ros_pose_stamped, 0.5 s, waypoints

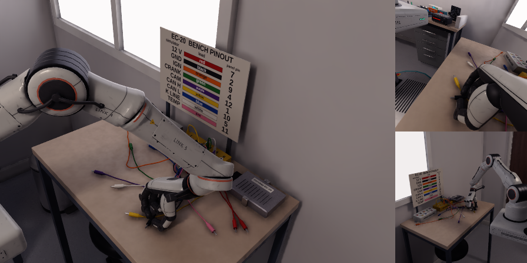R 481 -221 -2, -31 5 -95, 16 99 0, 0, tips 25 54 155, 25 89 155, 9 62 106, -14 57 93, -31 56 85. Base. Camera 54 -709 778, 64 52 -57, 66 -75 6
pose: {position: {x: 0.4815, y: -0.2212, z: -0.0024}, orientation: {x: -0.077, y: -0.985, z: -0.014, w: 0.157}}
gripper: {position: 0.0000}
thumb: {thumb_x: 0.0248, thumb_y: 0.0545, thumb_z: 0.1546}
index: {index_x: 0.0251, index_y: 0.0890, index_z: 0.1549}
middle: {middle_x: 0.0089, middle_y: 0.0617, middle_z: 0.1056}
ring: {ring_x: -0.0140, ring_y: 0.0572, ring_z: 0.0934}
little: {little_x: -0.0306, little_y: 0.0556, little_z: 0.0849}
base: {forward: 0.0000, left: 0.0000, turn_left: 0.000}

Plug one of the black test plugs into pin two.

pose: {position: {x: 0.4814, y: -0.2204, z: -0.0057}, orientation: {x: -0.077, y: -0.984, z: -0.014, w: 0.159}}
gripper: {position: 0.0006}
thumb: {thumb_x: 0.0247, thumb_y: 0.0574, thumb_z: 0.1546}
index: {index_x: 0.0244, index_y: 0.0903, index_z: 0.1561}
middle: {middle_x: 0.0086, middle_y: 0.0619, middle_z: 0.1052}
ring: {ring_x: -0.0140, ring_y: 0.0572, ring_z: 0.0935}
little: {little_x: -0.0303, little_y: 0.0556, little_z: 0.0849}
